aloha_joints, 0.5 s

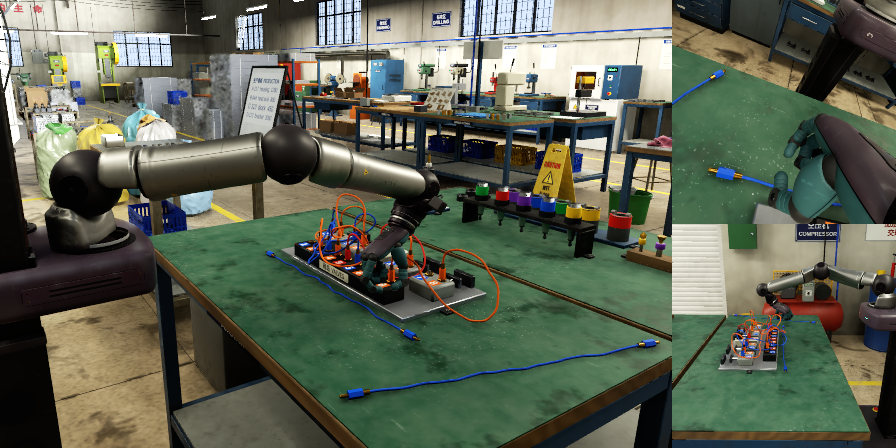R joints 33 82 57 46 -63 113 -160, 560 -208 71, -5 -26 -96, -99 17 0, 9, tips 17 30 107, 18 64 108, 6 44 74, -10 40 66, -21 39 60. Torso joints 723. Base. Camera -91 -1014 510, 53 80 -27, 84 -55 0
[0.584, 1.423, 0.988, 0.807, -1.092, 1.966, -2.786, 0.10, 0.017, 0.030, 0.107, 0.018, 0.064, 0.108, 0.006, 0.044, 0.074, -0.010, 0.040, 0.066, -0.021, 0.039, 0.060, 0.723, 0.000, 0.000, 0.000]

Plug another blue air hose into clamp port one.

[0.519, 1.490, 0.858, 0.744, -1.249, 1.865, -2.910, 0.10, 0.017, 0.029, 0.106, 0.017, 0.065, 0.108, 0.006, 0.043, 0.075, -0.010, 0.040, 0.066, -0.021, 0.039, 0.060, 0.723, 0.000, 0.000, 0.000]
